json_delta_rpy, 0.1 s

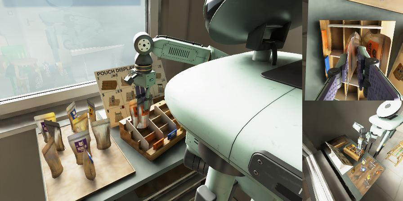R 555 17 210, 0 1 -100, 98 20 1, 14. Base. Camera -16 352 585, 74 -48 -48, -54 -84 0

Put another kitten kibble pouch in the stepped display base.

{"arm": {"position": {"x": 0.1, "y": 0.0, "z": -0.4}, "grip": 0.11}}
